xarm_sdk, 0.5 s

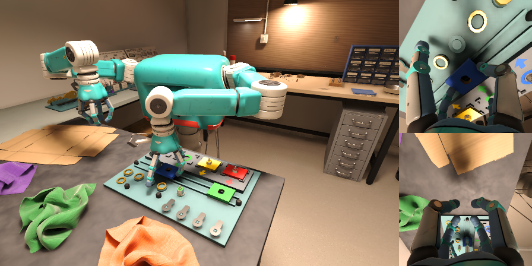R 446 -123 952, 1 -1 -100, -58 82 -1, 33, tips 0 -23 123, 23 0 123, 0 23 123, -23 0 123. L 487 153 842, 0 0 -100, -17 -99 0, 59, tips 0 35 123, 82 0 119, 0 -37 123, -81 0 119. Base. Camera 919 432 1221, -83 -33 -46, -36 93 -3
right.set_servo_cartesian([446.4, -123.4, 951.8, -179.2, 0.2, -144.7])
right.set_gripper_position(219)
right.move_thumb(0.0, -23.2, 123.1)
right.move_index(22.8, 0.0, 123.4)
right.move_middle(0.0, 22.7, 123.4)
right.move_ring(-23.3, 0.0, 123.3)
left.set_servo_cartesian([486.7, 152.7, 842.4, 179.8, -0.3, -9.8])
left.set_gripper_position(395)
left.move_thumb(0.0, 35.1, 122.7)
left.move_index(81.8, 0.0, 119.0)
left.move_middle(0.0, -36.9, 122.9)
left.move_ring(-80.5, 0.0, 119.5)
base.move(0.0, 0.0, 0.0)

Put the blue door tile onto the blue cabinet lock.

right.set_servo_cartesian([446.3, -123.4, 951.8, -179.2, 0.2, -144.7])
right.set_gripper_position(221)
right.move_thumb(0.0, -23.1, 123.1)
right.move_index(23.1, 0.0, 123.5)
right.move_middle(0.0, 23.1, 123.5)
right.move_ring(-23.1, 0.0, 123.5)
left.set_servo_cartesian([436.9, 123.2, 868.7, 179.8, -0.3, -9.8])
left.set_gripper_position(294)
left.move_thumb(0.0, 21.6, 118.7)
left.move_index(75.7, 0.0, 122.0)
left.move_middle(0.0, -17.6, 117.5)
left.move_ring(-75.2, 0.0, 121.5)
